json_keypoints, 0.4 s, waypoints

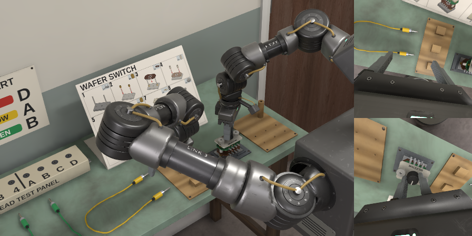R 548 3 92, 3 1 -100, -56 83 -1, 28. L 517 272 131, 41 2 -91, 3 -100 0, 100. Base. Camera -419 842 1120, 67 -44 -60, -58 -81 -6
{"right": {"points": [543.5, 1.8, 212.3, 561.1, -16.6, 92.6, 534.2, 23.2, 92.2]}, "left": {"points": [467.7, 270.2, 240.6, 518.7, 211.9, 131.0, 515.5, 332.0, 131.6]}, "base": [0.0, 0.0, 0.000]}

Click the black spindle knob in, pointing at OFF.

{"right": {"points": [544.4, 2.2, 207.2, 552.5, -4.8, 87.3, 541.3, 11.7, 87.2]}, "left": {"points": [471.4, 270.6, 239.2, 522.0, 212.3, 129.4, 518.8, 332.4, 130.0]}, "base": [-0.1, 0.0, 0.000]}
